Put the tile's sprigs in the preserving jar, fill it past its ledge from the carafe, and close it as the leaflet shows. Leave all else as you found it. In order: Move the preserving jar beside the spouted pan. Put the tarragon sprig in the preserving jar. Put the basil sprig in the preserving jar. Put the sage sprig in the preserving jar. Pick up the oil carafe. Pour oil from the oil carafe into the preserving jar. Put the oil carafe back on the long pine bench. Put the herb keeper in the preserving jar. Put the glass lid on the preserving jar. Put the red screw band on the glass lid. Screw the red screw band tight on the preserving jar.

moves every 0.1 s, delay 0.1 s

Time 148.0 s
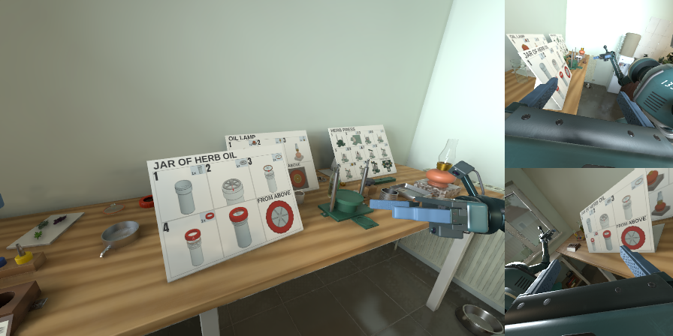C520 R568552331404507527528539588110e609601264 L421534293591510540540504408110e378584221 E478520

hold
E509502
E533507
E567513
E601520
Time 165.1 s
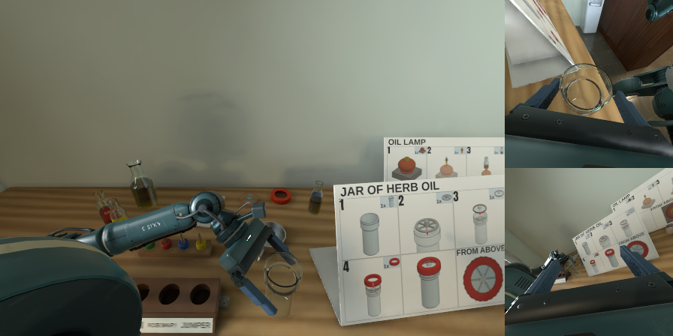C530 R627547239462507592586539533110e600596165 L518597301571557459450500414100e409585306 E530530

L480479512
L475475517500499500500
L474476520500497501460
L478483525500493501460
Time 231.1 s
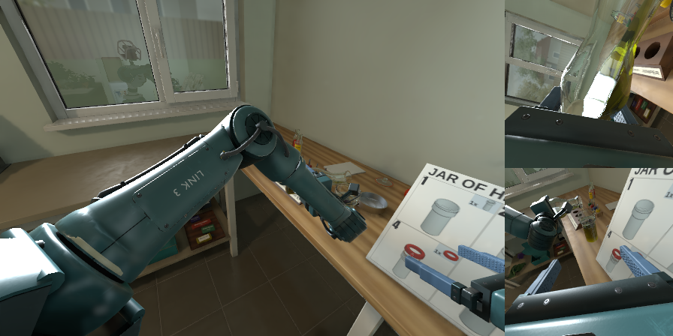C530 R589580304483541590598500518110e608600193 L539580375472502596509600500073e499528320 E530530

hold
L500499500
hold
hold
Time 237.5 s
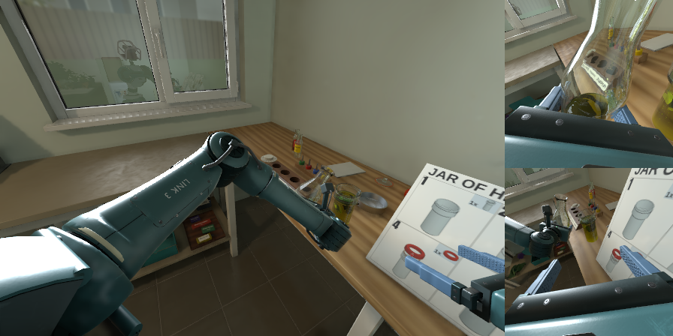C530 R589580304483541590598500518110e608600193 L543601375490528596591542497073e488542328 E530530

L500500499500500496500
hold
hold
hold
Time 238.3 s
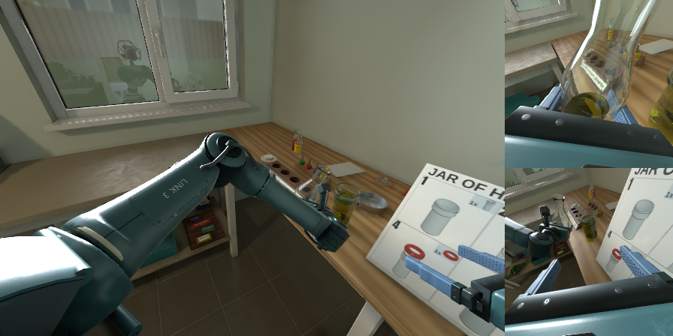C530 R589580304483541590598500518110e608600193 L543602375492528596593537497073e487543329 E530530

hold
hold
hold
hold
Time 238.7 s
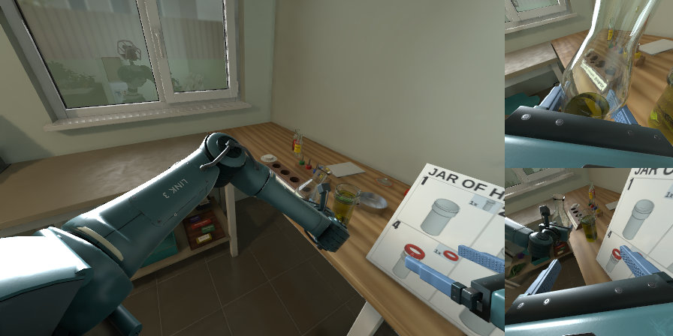C530 R589580304483541590598500518110e608600193 L543602375492528596593538497073e487543329 E530530

hold
hold
L500499500500500503500
L500497500500500506500
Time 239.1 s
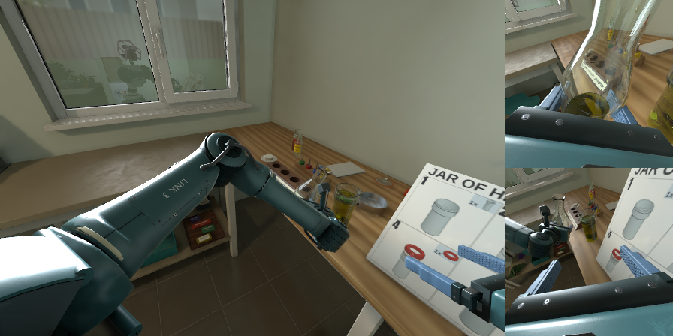C530 R589580304483541590598500518110e608600193 L543602375492528596593538497073e487543329 E530530

L500495500500500511500
L500494500500500516500
L499493500500500518500
L499492499501500518500
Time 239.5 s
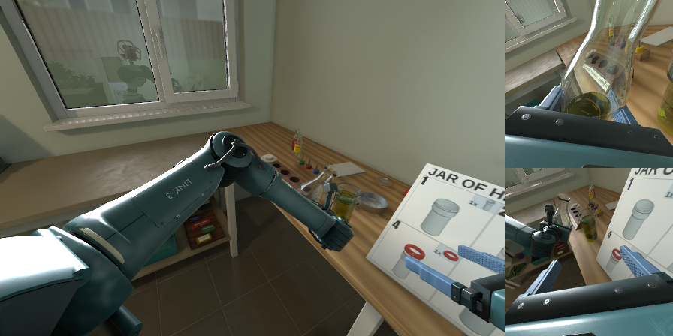C530 R589580304483541590598500518110e608600193 L543600375487526596584555497073e489542328 E530530

L499490500501500518500
L499489500501500519500
L498488500500500518500
L497489499500500518500
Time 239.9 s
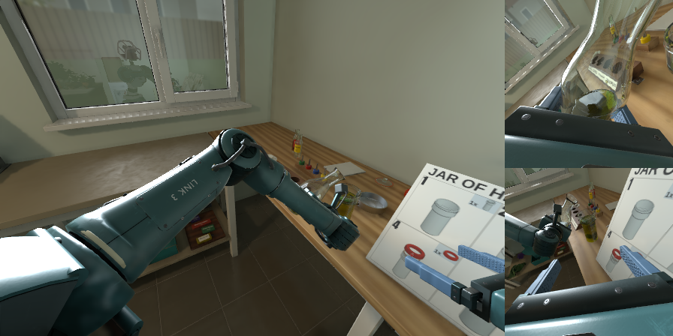C530 R589580304483541590598500518110e608600193 L542596375480520596566575498073e493539325 E530530

L497487500501499518500
L496487500501500518500
L497487500500500516500
L496489500500500513500
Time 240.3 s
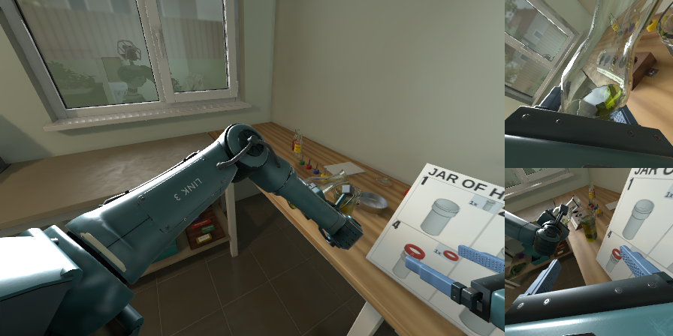C530 R589580304483541590598500518110e608600193 L541591375476513596544590499073e496537324 E530530

L498490500501500510500
L498490499501500509500
L499489500500500508500
L499488500500500508500
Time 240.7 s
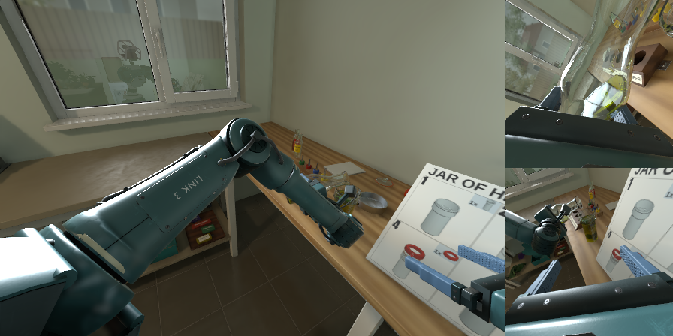C530 R589580304483541590598500518110e608600193 L540587375474509596530596499073e497534322 E530530

L500488500500500509500
L501487500500500510500
L502486500500500511500
L501485500501500511500
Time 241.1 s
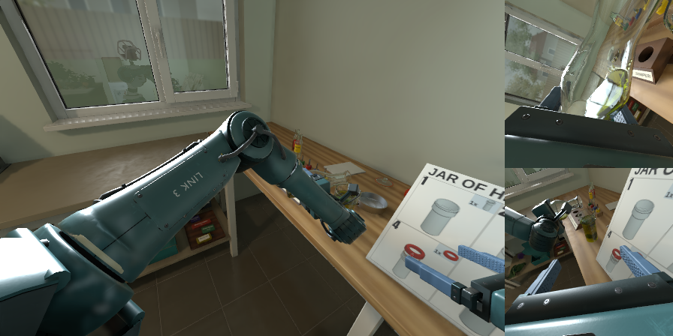C530 R589580304483541590598500518110e608600193 L540582375473505596516599499073e498531321 E530530

L501485499501500511500
L502485499500500511500
L502486500500499512500
L501486500501500511500
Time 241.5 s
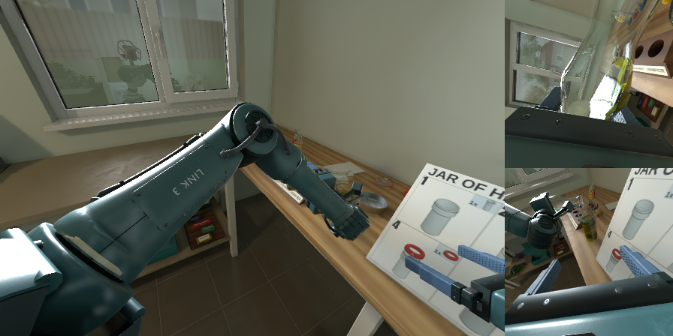C530 R589580304483541590598500518110e608600193 L541576375473500596499600500073e499527320 E530530

L501487500501500509500
L501490499500500507500
L501494500500500504500
L500497500500500502500
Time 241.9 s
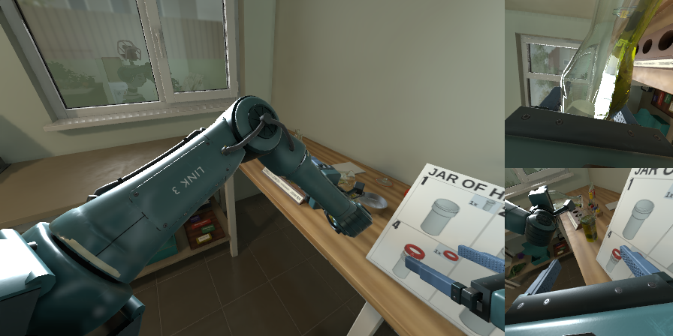C530 R589580304483541590598500518110e608600193 L541572375473496596486599501073e501524318 E530530

hold
hold
hold
L500501500500500499500
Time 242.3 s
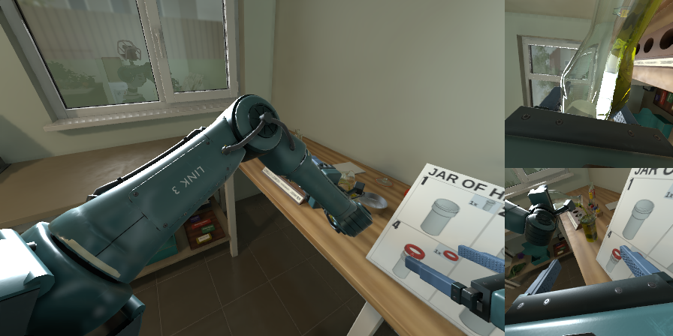C530 R589580304483541590598500518110e608600193 L541571375473495596485599501073e501524318 E530530

L499504500500500496500
L498508500500500492500
L497513500499500488500
L497518500499500484500
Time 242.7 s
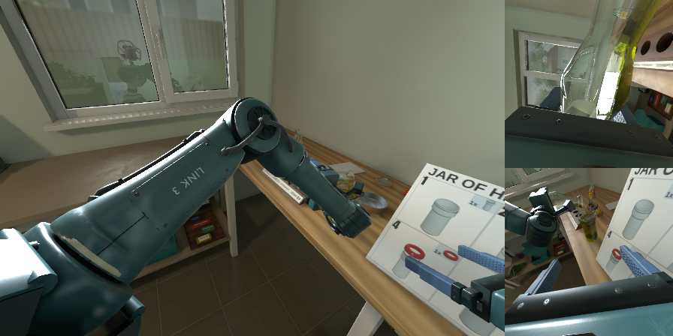C530 R589580304483541590598500518110e608600193 L540574375472497596493600501073e500525318 E530530

L498521500499500482500
L498522500500500481500
L500522499500500481500
L501521499500500482500
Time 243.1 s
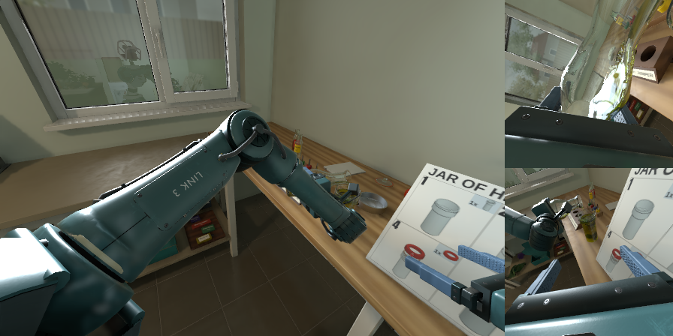C530 R589580304483541590598500518110e608600193 L540583375473506596519598500073e498530321 E530530

L503519500499500482500
L504517500499500481500
L505515500499500481500
L504515499500501481500
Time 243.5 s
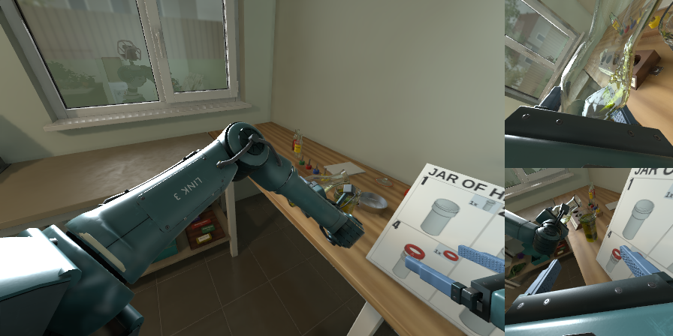C530 R589580304483541590598500518110e608600193 L541591375475514596545589499073e497536323 E530530

L503512500500501482500
L503511499499500482500e496504503
L502510500499500481500
L501509500499500481500
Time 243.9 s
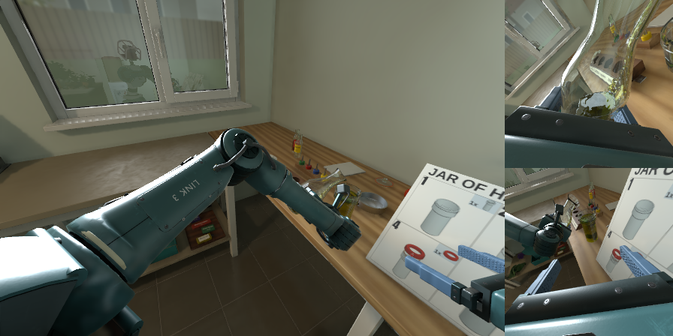C530 R589580304483541590598500518110e608600193 L543596375480521596567574498073e494539325 E530530

L500509500499500481500
L500507499500500482500
L500506499500500482500
L501505500500500483500
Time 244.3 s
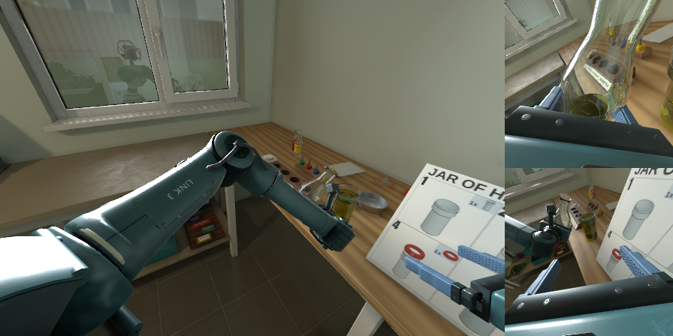C530 R589580304483541590598500518110e608600193 L543600375487526596585553497073e490541327 E530530

L500504500500500487500
L500502500500500492500
L500500500499500496500
hold
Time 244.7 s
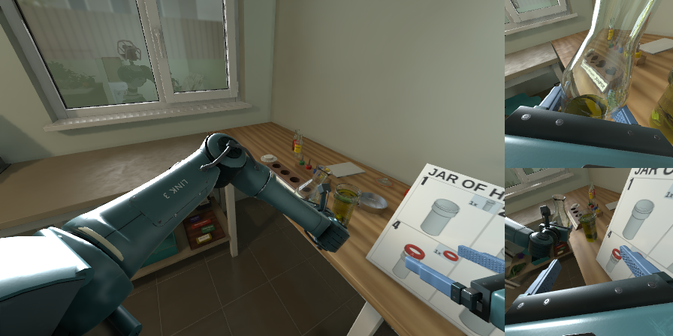C530 R589580304483541590598500518110e608600193 L543602375491528596592538497073e487543329 E530530

hold
hold
hold
hold
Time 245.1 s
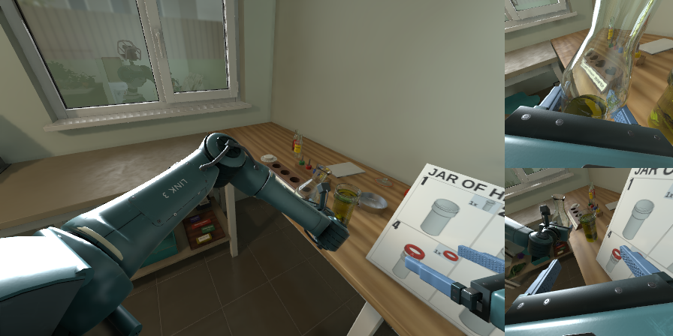C530 R589580304483541590598500518110e608600193 L543602375492529595593537497073e487543329 E530530

hold
hold
hold
hold
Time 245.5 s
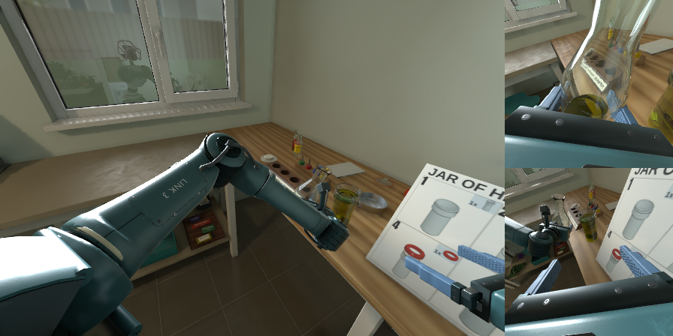C530 R589580304483541590598500518110e608600193 L543602375492529595593538497073e487543329 E530530

R503495498499501500500 L498496499501499497500
R508488495498502500500 L496492499501499494500
R514477490497504499500 L492485500500497490500
R519469486496505499500 L489481500500496487500
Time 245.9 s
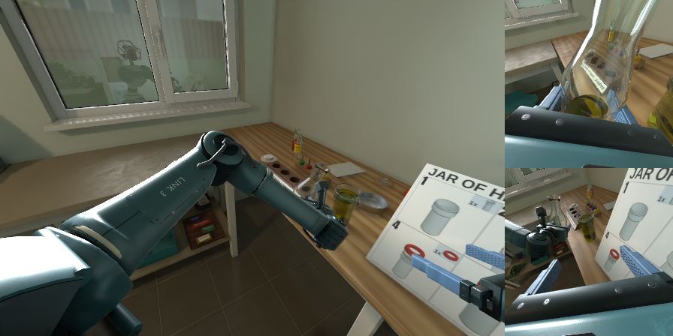C530 R590578303485542590599500517110e609598193 L542600375492528596594534498073e485542330 E530530

R523464484495505499500 L487477500500495484500
R524463483494505499460 L486476501501495483500
R525461483494505499460 L482475503501495485500
R525461483494505499460 L477474504501494488500
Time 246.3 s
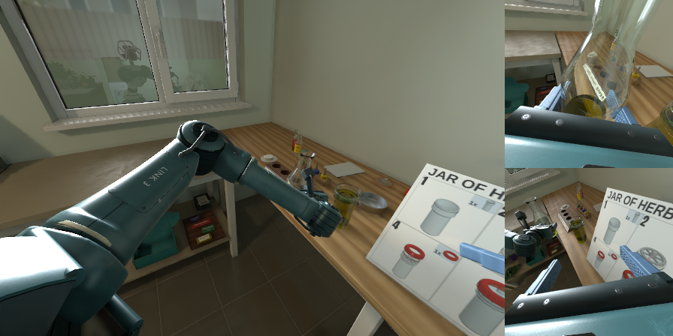C530 R600562296493549587600500508105e618588195 L536590375493530595599509505073e477538332 E530530

R525462484494506500460 L469472507500493493500e471482503
R522465485494505500460 L462471510500492497500e467481502
R516474489496504500460 L458471511500492499500e466481500
R511483493498503499463 L456470511500491500500
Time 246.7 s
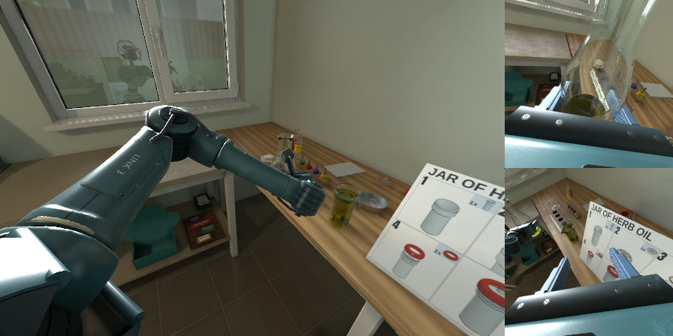C530 R610546289499556583600500501069e625575198 L522579379486531594599500515073e464531334 E530530

R505492496 L456470511500491500500
R501498498499500500500 L457470512500492500500
R500500500 L456469512500492500500
L457470511500491500500
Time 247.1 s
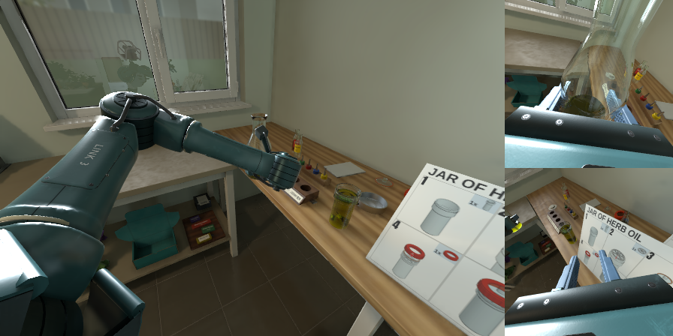C530 R612543287500558582600500499037e627571198 L503566384475531592596500527073e449525333 E530530

L457470511501491500500e469488490
L457469511501492501500
L457469511500492501500
L456470511500491500500
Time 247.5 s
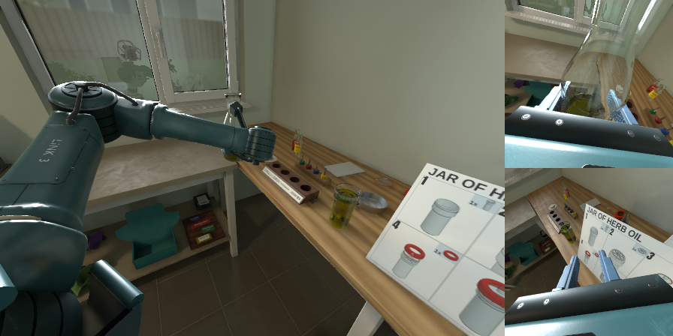C530 R612543288500558582600500499037e627571199 L487555388465531589593500537073e435520329 E530530

L456469511500491500500
L457470510500492500500
L459470510500492500500e479496488
L462473509501492500500e482496489
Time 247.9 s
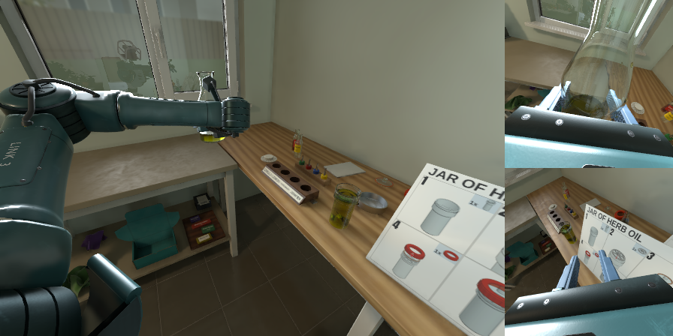C530 R612543288500557582600500499037e627571199 L467541394453531583587500549073e423519324 E530530

L471479507501494500500
L482487504500496500500
L492493502
hold
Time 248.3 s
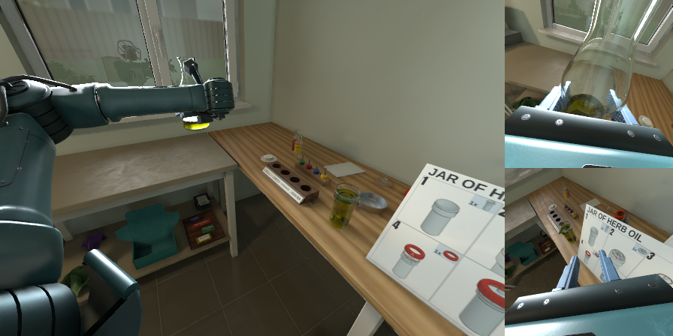C530 R612543288500557582600500499037e627571199 L456534396447531579583500555073e418519321 E530530

L500499500
hold
hold
B495496495
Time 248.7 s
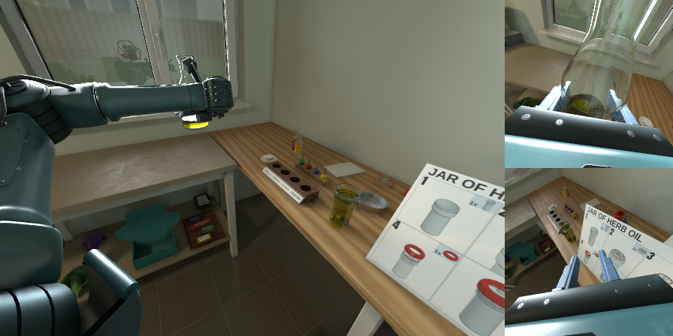C530 R612543288500558582600500499037e627571199 L455534397447531579583500556073e417519321 E530530

B485489486
B475481476
B466475469
B460470463
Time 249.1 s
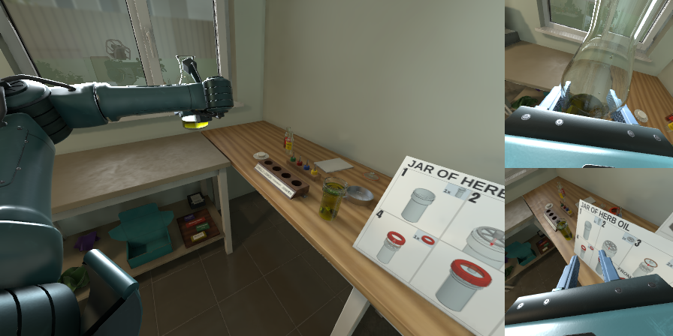C530 R612543288501558582600500499037e627571202 L455534397447531579583500556073e416519322 E530530

B458469461
B460470462
B463473466
B471479473
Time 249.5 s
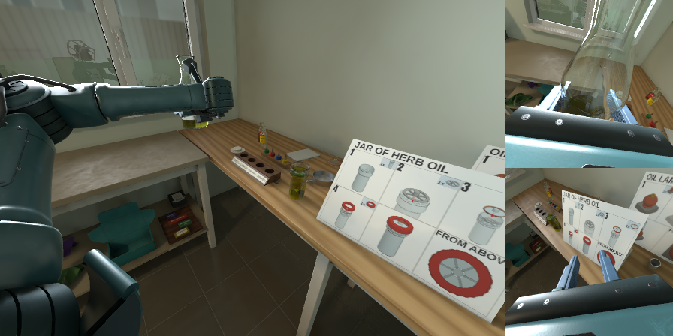C530 R612543288500557582600500499037e627571203 L456533397447531579583500556073e415519322 E530530

B480485481
B491493490
B502496497
B514494498
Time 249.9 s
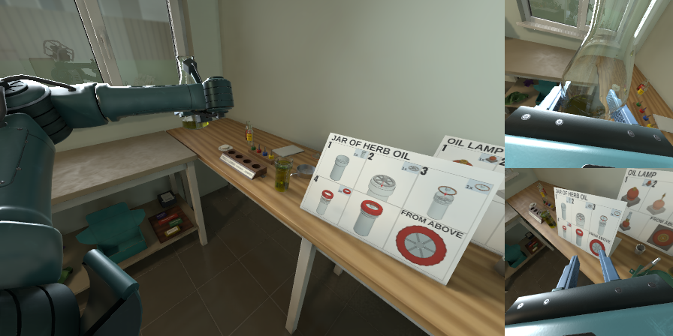C530 R612543288500557582600500499037e627571199 L456533397447531579583500556073e417519321 E530530

L501500501 B524487496
B534480493
B542475491
B549471490
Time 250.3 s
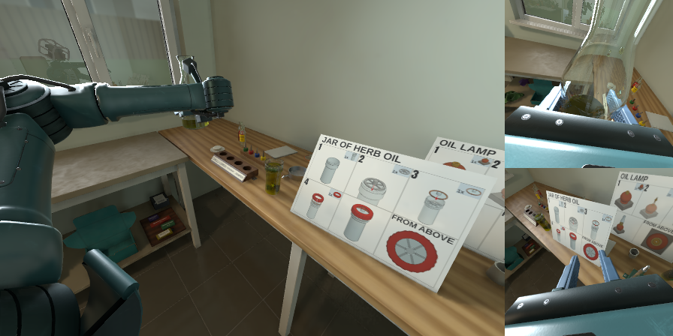C530 R612543288501557582600500499037e625571198 L456533396447531579583500556073e415519319 E530530

B555468489
B557466489
B557466489
B556467489
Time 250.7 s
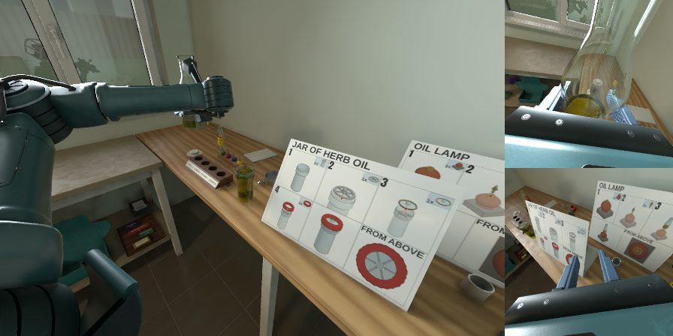C530 R612543288500558582600500499037e624571197 L456534396447531579583500556073e414518319 E530530

B552469489
B546473490
B539477492
B531483494
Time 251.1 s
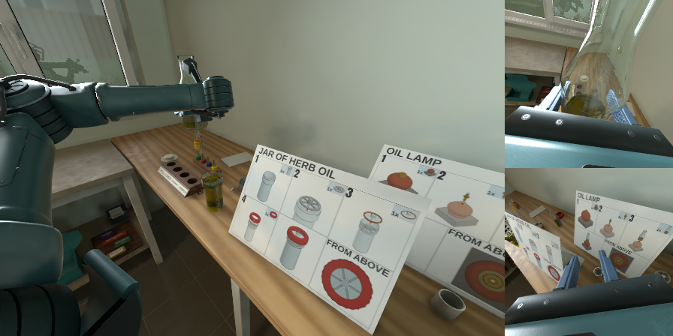C530 R612543288500558582600500499037e625571198 L456534396447531579583500556073e415519319 E530530

B520488496
B509495498
hold
hold
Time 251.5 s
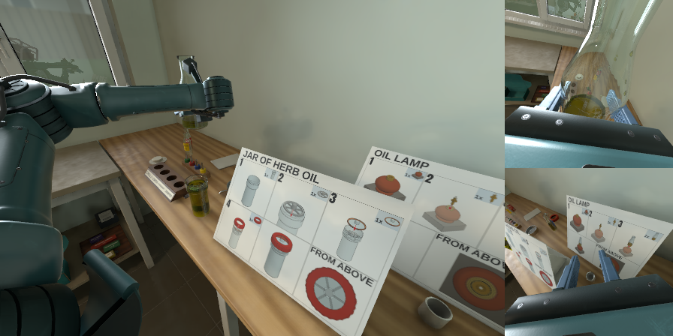C530 R612543288500558582600500500037e627571199 L456534396447531579583500556073e417518321 E530530

hold
hold
hold
hold
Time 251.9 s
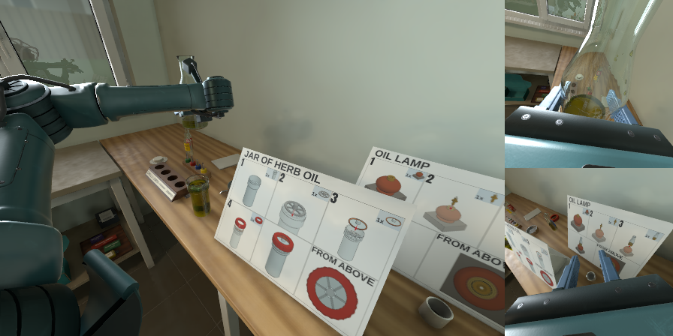C530 R612543288500558582600500499037e627571199 L456534396447531579583500556073e417519321 E530530

hold
E489501
E466502
E434503
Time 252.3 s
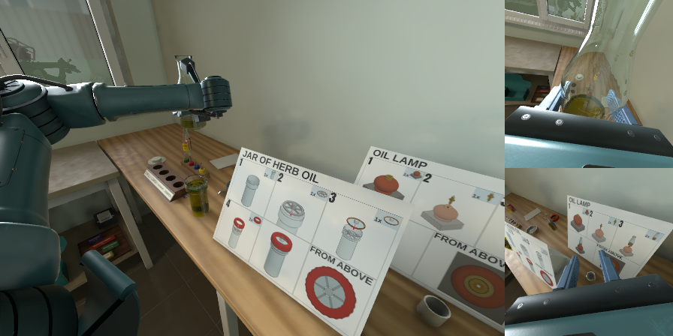C530 R611543290499558582600500501037e627571201 L452534396445531578582500557073e415518319 E529530

E401504
E373504
E354505
E345505
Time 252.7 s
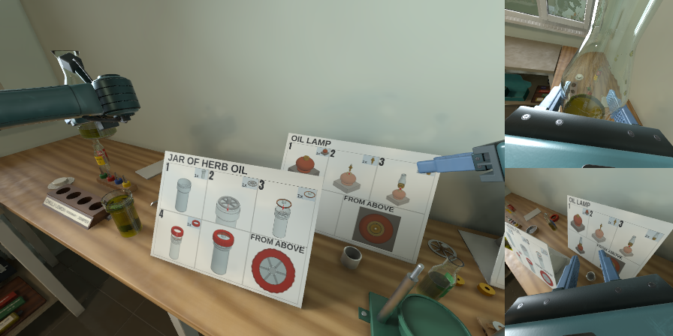C531 R575543328466558574591500542037e626570254 L388533361419531549552500586073e385518276 E505531

E347505
E360505
E381504
E411503
